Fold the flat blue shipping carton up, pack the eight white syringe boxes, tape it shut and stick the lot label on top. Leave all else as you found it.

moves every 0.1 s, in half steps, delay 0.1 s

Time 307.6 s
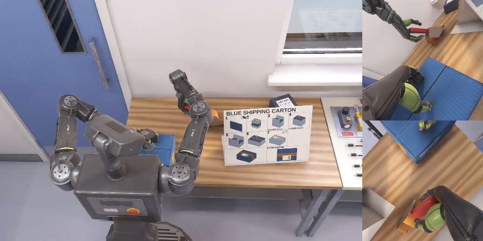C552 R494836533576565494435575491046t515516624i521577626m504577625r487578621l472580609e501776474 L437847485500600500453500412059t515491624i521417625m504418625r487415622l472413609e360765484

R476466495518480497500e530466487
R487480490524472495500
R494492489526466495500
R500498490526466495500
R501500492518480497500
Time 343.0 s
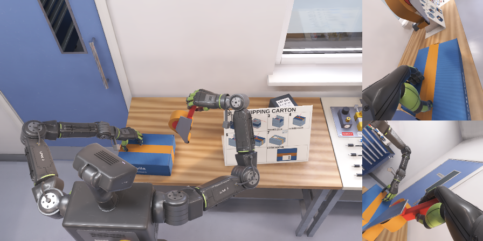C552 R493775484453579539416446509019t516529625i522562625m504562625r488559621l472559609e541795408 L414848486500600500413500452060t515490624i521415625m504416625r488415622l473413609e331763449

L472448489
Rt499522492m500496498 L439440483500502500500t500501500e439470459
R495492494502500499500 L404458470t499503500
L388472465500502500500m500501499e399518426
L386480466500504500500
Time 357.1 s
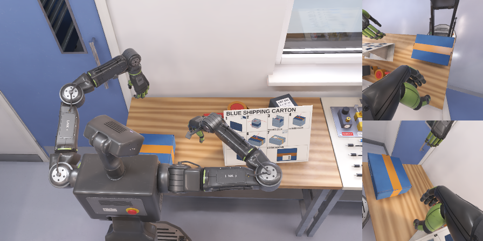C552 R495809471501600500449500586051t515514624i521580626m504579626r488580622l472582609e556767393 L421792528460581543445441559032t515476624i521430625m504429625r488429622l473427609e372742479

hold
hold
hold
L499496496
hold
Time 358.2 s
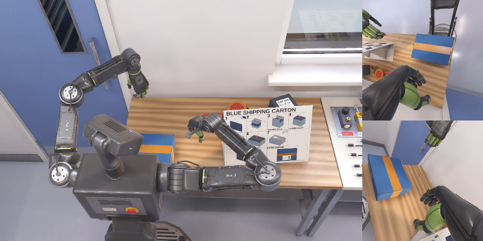C552 R495809471499600500449500586051t515514624i521580626m504579626r488580622l472582609e555766392 L420792529460581543445441559032t515476624i521430625m504429625r488429622l473427609e371742479

B505489495
B508483492
B511477489
B513471487
B515466485
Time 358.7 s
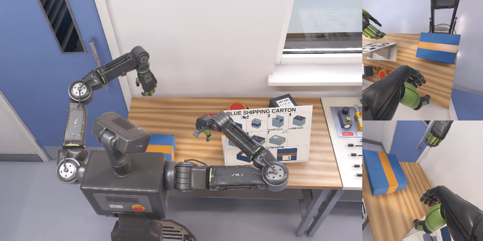C552 R505809473500600500451500587051t515514624i521580626m504579626r488580622l472582609e563766392 L433792532461581544446441561032t515476624i521430625m504429625r488429622l473427609e381742483

B517462483
B519458480
B521454478
B523449477
B524446476
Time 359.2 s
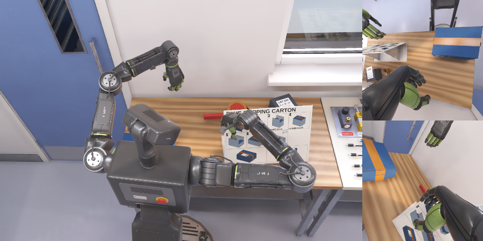C552 R535809474500600500458500591051t515514624i521580626m504579626r488580622l472582609e585766389 L466792539465581547451441565032t515476624i521430625m504429625r488429622l473427609e410742494

B525444475
B526442473
B527440472
B527440472
B527439472
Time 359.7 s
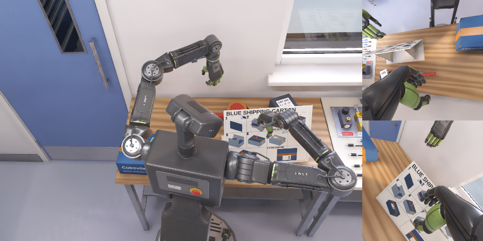C552 R576809473499600500467500594051t515514624i521580626m504579626r488580622l472582609e616766384 L514792545469581550458441569032t515476624i521430625m504429625r488429622l473427609e452742505

B526440473
B526440473
B526441473
B525444474
B524447476
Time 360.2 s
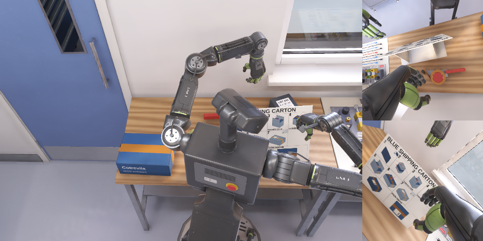C552 R617809468500600500477499597051t515514624i521580626m504579626r488580622l472582609e648766375 L564792545475581553465441573032t515476624i521430625m504429625r488429622l473427609e497742512

B523450477
B521453478
B519457480
B518461483
B516466485
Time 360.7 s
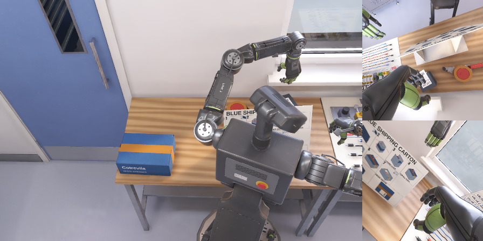C552 R650809460499600500485499599051t515514624i521580626m504579626r488580622l472582609e674766365 L603792542479581555471441576032t515476624i521430625m504429625r488429622l473427609e535742515

B513472487
B510477489
B508482492
B506488495
B503494497
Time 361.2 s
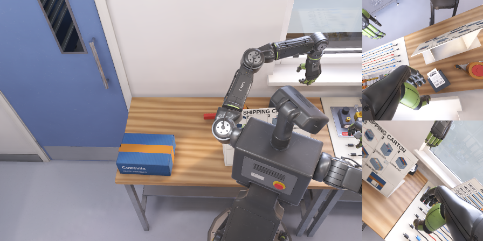C552 R666809456499600501489499599051t515514624i521580626m504579626r488580622l472582609e687766359 L622792539481581556475441577032t515476624i521430625m504429625r488429622l473427609e556742515

hold
hold
hold
hold
hold
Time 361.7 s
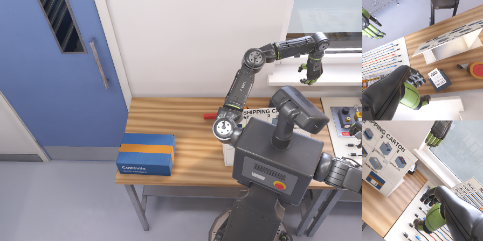C552 R667809455500600500490500599051t515514624i521580626m504579626r488580622l472582609e689766358 L623792539482581556475441577032t515476624i521430625m504429625r488429622l473427609e558742515

L494534499
L488570501
L485584504500502500500
L488580501e494530515
L490576500e494528512
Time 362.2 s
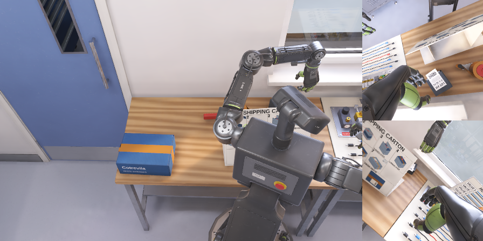C552 R667809455500600500490500599051t515514624i521580626m504579626r488580622l472582609e689766358 L622806539482581556476441577032t515476624i521430625m504429625r488429622l473427609e556748518

L492572496500502497500e495532514
L494570495e501532512
L497568492
L498564491
L500562490
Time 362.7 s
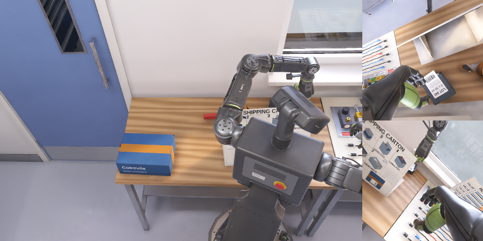C552 R667809455500600500490499599051t515514624i521580626m504579626r488580622l472582609e689766358 L621827538483581556476441577032t515476624i521430625m504429625r488429622l473427609e555756521

L500560490
L500554490
L500532493e510512497
L499508498e508500497
hold
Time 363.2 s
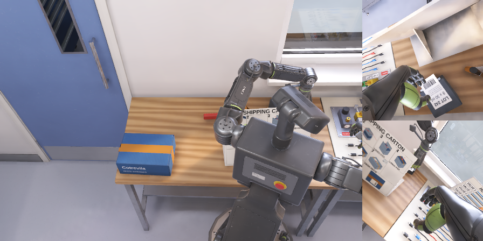C552 R667809455500600500490500599051t515514624i521580626m504579626r488580622l472582609e689766358 L622840536482581556476441577032t515476624i521430625m504429625r488429622l473427609e558763522

hold
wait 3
L496498501
hold
hold
hold
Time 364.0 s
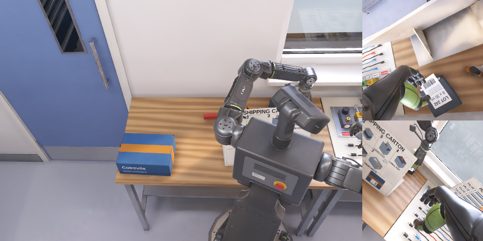C552 R667809455500600500490500599051t515514624i521580626m504579626r488580622l472582609e689766358 L622840536483581556476441577032t515476624i521430625m504429625r488429622l473427609e557763522

L500518490
L504538482
L504546479
L502544483
L500542490
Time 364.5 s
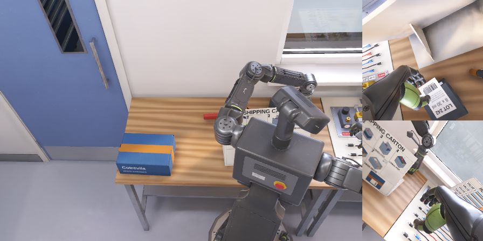C552 R667809455500600500490500599051t515514624i521580626m504579626r488580622l472582609e689766358 L623848533483581556476441577032t515476624i521430625m504429625r488429622l473427609e559767522

L498540497
L493532508
L492520516e506510498
L491510522500500500500
L491502522
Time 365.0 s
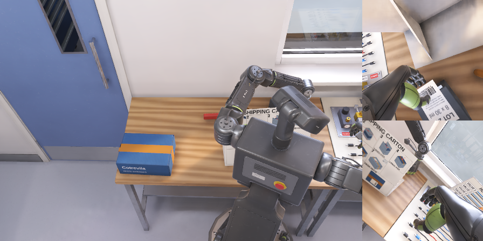C552 R667809455500600500490500599051t515514624i521580626m504579626r488580622l472582609e689766358 L622857535483581556476441577032t515476624i521430625m504429625r488429622l473427609e561773521

L491500512
hold
hold
Lt500495500i500505500m500504500r500506500l500505500
hold
Lt500495500i500505500m500505500r500506500l500505500
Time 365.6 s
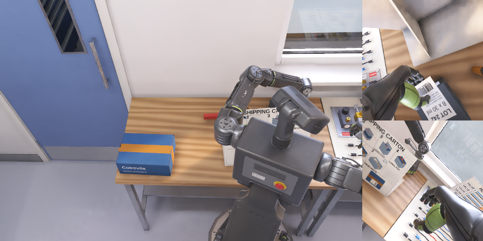C552 R667809455500600500490499599051t515514624i521580626m504579626r488580622l472582609e689766358 L621857537482581556476441577032t515476624i521430625m504429625r488429622l473428609e560774522

Lt500495500i500505500m500505500r500506500l500499500
Li500505500m500504500r500506500l500499500
Lt500496500i500505500m500505500r500506500
Lt499496500i500505500m500505500r500506500
Lt499495500i500505500m500505500r500506500
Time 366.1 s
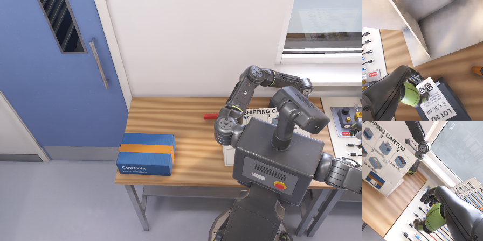C552 R667809455500600500490500599051t515514624i521580626m504579626r488580622l472582609e689766358 L621857537482581556476441577014t516468625i521439625m504438625r488440622l472431609e560773522

Lt500495500i500505500m500505500r500506500
Lt500500499i500505500m500505500r500505499
Lt500500499i500506499m500505500
Li500506499m500505500
Lt500495499i500502499m500500499r500502500
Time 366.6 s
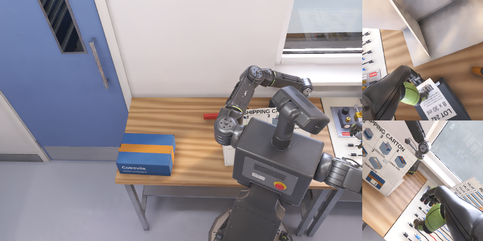C552 R667809455500600500490499599051t515514624i521580626m504579626r488580622l472582609e689766358 L621857537482581556476441577005t515466624i521446626m504446625r487449621l472431609e560773522

Lt501489497i499502499m500500499l500501500
Lt502484495i499504498m500500499
Li499506497r500501500
Lt501489497i500505498r500502499l500501500
Lt501494499i500502500m500499500
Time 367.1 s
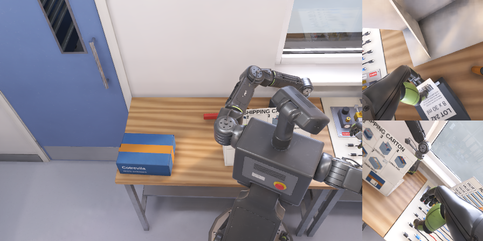C552 R667809455500600500490499599051t515514624i521580626m504579626r488580622l472582609e689767358 L621857537482581556476441577001t515463624i521448625m504447624r487450622l472431609e560773522

L497498500i500501500
L497486502
L496472505i500503499l501501500
L496458505i500505498m500503499r501500500
L495452506t500496498
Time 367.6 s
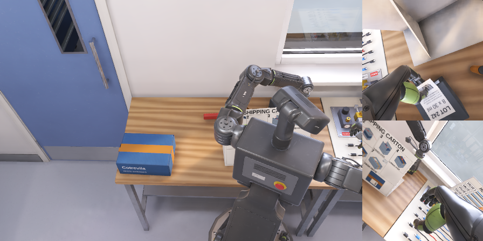C552 R667809455500600500490500599051t515514624i521580626m504579626r488580622l472582609e689767358 L621854538482581556476441577000t516461624i521447625m504445625r487452621l472432609e560772522

L495442506t500494498i499505498m500502500
L493430510t500493498l500501500
L493422510t500492497i499505498m500502499e496458498
L491416512t500491497i500506498m500503499e492454496
L494414509t501490496i500507498l500501500e495458494
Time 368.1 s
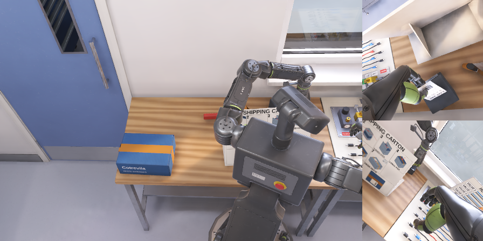C552 R667809455500600500490499599051t515514624i521580626m504579626r488580622l472582609e689766358 L620838540483581556476441577000t515460623i521449625m504447625r488451621l473433609e556763523

L496412505m500503499e497462492
L496408501t501489496e499456488
L494402499m500504498l500501500
L496402498
L497402500
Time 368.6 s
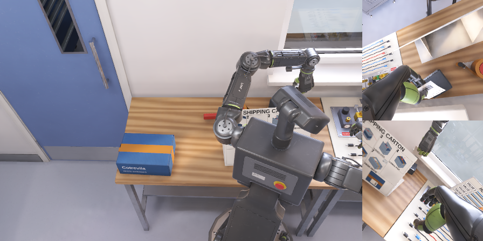C552 R667809455500600500490500599051t515514624i521580626m504579626r488580622l472582609e689766358 L620813542483581556476441577000t515460623i521449625m504448625r488451621l473434609e554751520

L497402500e511460479
L496408498t500489496l500501500e515460476
L496442498
L496480498
hold
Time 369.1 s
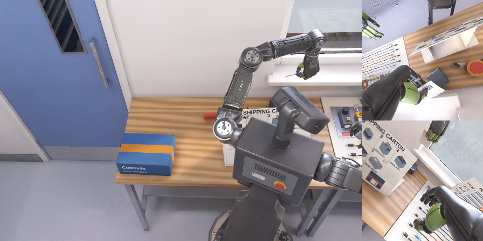C552 R667809455500600500490500599051t515514624i521580626m504579626r488580622l472582609e689766358 L620790542483581556476441577000t515460623i521449625m504448624r488451621l472436609e555741516

Ll500501500
hold
hold
B498502502
Ll500501500 B494507507
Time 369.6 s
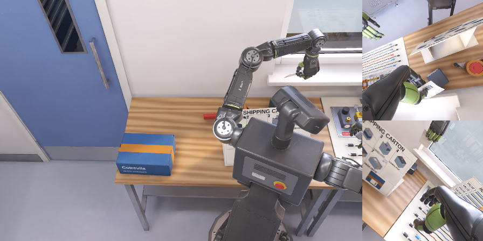C552 R667809455500600500490500599051t515514624i521580626m504579626r488580622l472582609e689766358 L620790542483581556476441577000t515460623i521449625m504448624r488451621l472437609e555741516

B487515514
B480523521
B473531528
Lt500490497m501504498l500501500 B468537534
B463541539
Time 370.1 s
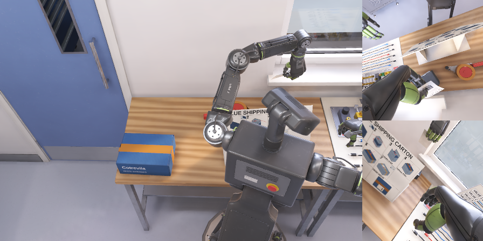C552 R652809459499600500484499599051t515514624i521580626m504579626r488580622l472582609e680766363 L600790542479581555471441576000t515460623i521449625m504448624r488451621l472438609e535741512

B459545542
B456547545
Lm500505497l500501500 B454549547
B455549546
B456549546
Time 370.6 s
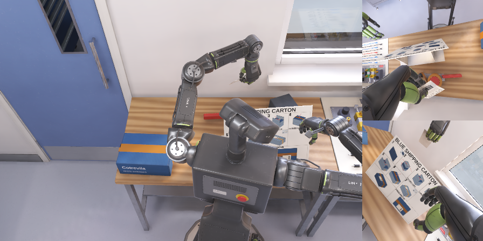C552 R612809463499600500468500595051t515514624i521580626m504579626r488580622l472582609e654766372 L546790537471581551459441570000t515460624i521449625m505448624r488451621l472439609e489741497

B458545544
Lt500489496m500504498l500501500 B461542540
B466538535
B471533530
B477526524
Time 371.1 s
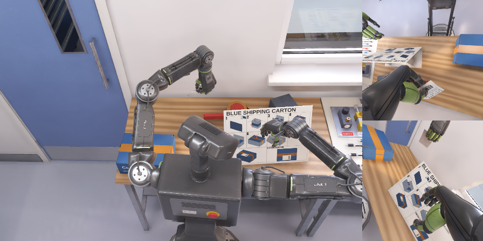C552 R571809460500600500453500588051t515514624i521580626m504579626r488580622l472582609e629766378 L495790523463581546449441563000t515460624i521449625m504449624r488451621l472440609e446741474

Ll501501500 B484518517
B491510510
L507500502
hold
hold
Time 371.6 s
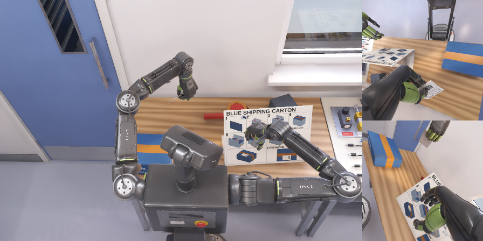C552 R557809458500600500448500586051t515514624i521580626m504579626r488580622l472582609e619767379 L478790516461581544445441559000t515460624i521449625m504449624r488451621l473441609e431742465

hold
hold
hold
L495496496500500500500
hold
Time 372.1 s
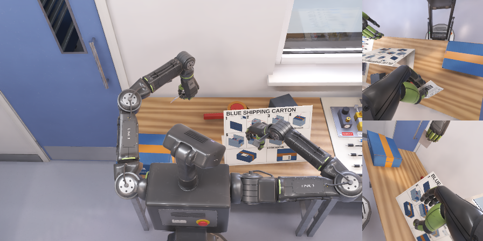C552 R558809458499600500448500586051t515514624i521580626m504579626r488580622l472582609e619766379 L478790516461581543445441560000t515460624i521449625m504449624r488451621l473441609e431741465

L502500499
hold
L487504490500496500500
L462522466501484502500
L441538449502476503500
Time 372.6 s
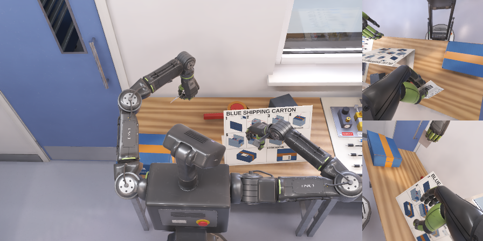C552 R559809458499600500448500586051t515514624i521580626m504579626r488580622l472582609e619766379 L478790516460581543445441559000t515460624i521449625m504449624r488451621l473441609e430741465

L435542444502474503500
L438544444502472503500e429496483
L440544445502472503500e435496481
L440544445501472502500e437500480
L440544445501472502500e439504479
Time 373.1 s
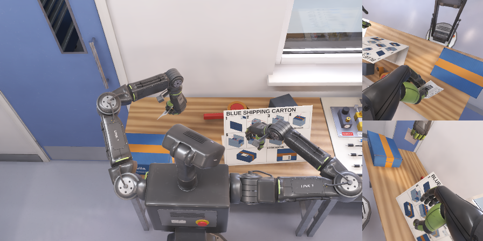C552 R558809458499600500448499586051t515514624i521580626m504579626r488580622l472582609e619766379 L462802501447578533434438543000t515460624i521449625m504449624r488451621l473441609e410740461

L438544444502472503500e443506478
L438544444501474504500e445508477
L436544446500472503500e446510476
L436544446501472502500t499490496m500505497l500501500
L438544444502472503500
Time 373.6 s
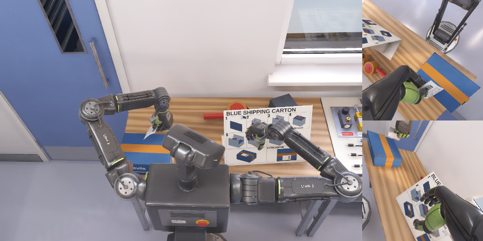C552 R558809458499600500448500586051t515514624i521580626m504579626r488580622l472582609e619766379 L445815485438576519428435524000t515460624i521449625m504449624r488451621l473441609e394742455

L438544444502472503500
L448536454501478502500
L471520475501488502500
hold
L502498499498500501500
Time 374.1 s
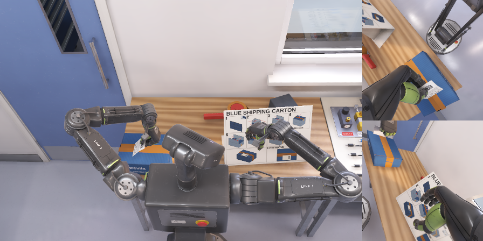C552 R558809458499600500448500586051t515514624i521580626m504579626r488580622l472582609e619766379 L431825473434574507426433507000t515460624i521449625m503449623r488451621l473442609e382746448

hold
hold
L505522496502500506500
L512544496502498513500
L516550498501500512500e536528541
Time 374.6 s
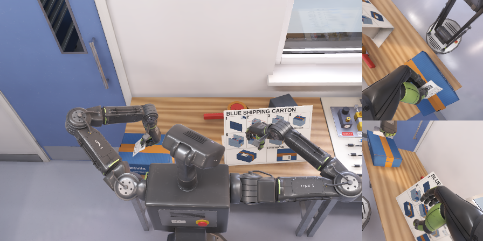C552 R558809458499600500448500586051t515514624i521580626m504579626r488580622l472582609e619766379 L432825473433574507427433507000t515460624i521449625m503449623r488451621l473442609e383747449

L516544498500500507500
L513540498501500504500
L508534497
L505530496501500494500
L503526498500500490500
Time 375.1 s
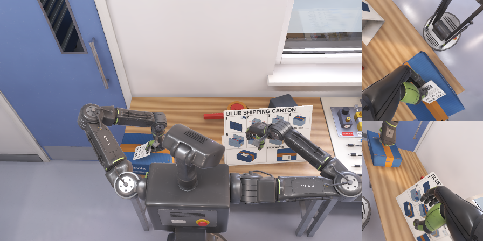C552 R558809458499600500448500586051t515514624i521580626m504579626r488580622l472582609e619766379 L436839472426567507433426506000t515460624i521449625m503449623r488451621l473442609e392753458

L499520498499500483500
L494512499499500478500
L492506499497500472500
L492502499497500470500
L489500498497500467500
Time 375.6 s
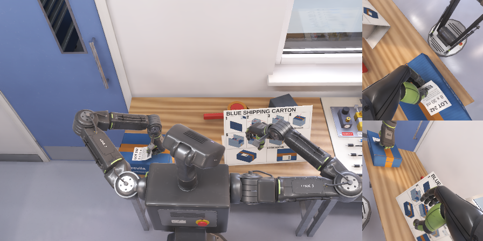C552 R558809458499600500448500586051t515514624i521580626m504579626r488580622l472582609e619766379 L437844472436577506423436507000t515460624i521449625m503449623r488451621l473442609e383758454

L489502498497502467500
L492504499497502472500
L493504500499500478500
L494508499499498486500
L496510498498500491500
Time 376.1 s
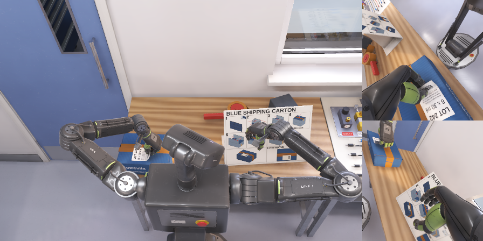C552 R558809458500600500448500586051t515514624i521580626m504579626r488580622l472582609e619766379 L435846473462593504408462509000t515460624i521449625m503449623r488451621l473442609e371765443

L499510498
L499512498
L498510497
hold
hold
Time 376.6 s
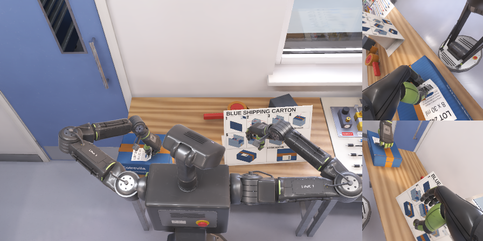C552 R558809458499600500448499586051t515514624i521580626m504579626r488580622l472582609e619766379 L436847473466594503406466509000t514461623i521450625m503449623r488451621l473442609e370766442

L493504498t500495499i500503499m501503499e499494498
L493500498t501500500i500501500m500501500
L493496498t500502500i500498500m500498500r500498500l500498500
L490494497t500505500i500496500m499496500r500495500l500495500
L493490498t500511500i501485500m499487501r500488500l499490500
